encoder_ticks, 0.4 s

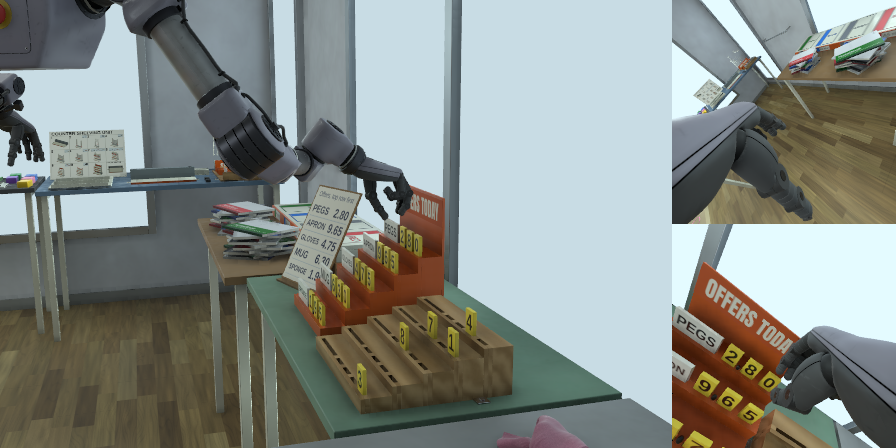R joints -10 36 93 -15 -63 77, 423 -598 261, 13 -22 -97, 49 -83 26, 20, tips 15 30 124, 22 64 125, 5 64 125, -11 40 66, -27 38 59. L joints 24 24 90 24 -77 0, 593 424 346, 0 0 -100, -100 0 0, 96, tips 15 12 123, 26 -105 124, 5 -106 125, -16 -106 122, -40 -102 103. Torso joints 715. Base. Camera -1168 -868 547, 95 24 -19, 24 -97 -2
1937,2462,3105,1882,1334,2928,20,15,30,124,22,64,125,5,64,125,-11,40,66,-27,38,59,2318,2324,3070,2324,1176,2047,96,15,12,123,26,-105,124,5,-106,125,-16,-106,122,-40,-102,103,715,0,0,2048

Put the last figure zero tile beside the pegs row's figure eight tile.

1890,2332,3228,1700,1248,2936,20,15,29,124,22,65,125,5,64,125,-11,40,66,-27,38,59,2318,2323,3070,2324,1177,2047,96,15,12,123,26,-105,124,5,-106,125,-16,-106,122,-40,-102,103,715,0,0,2048
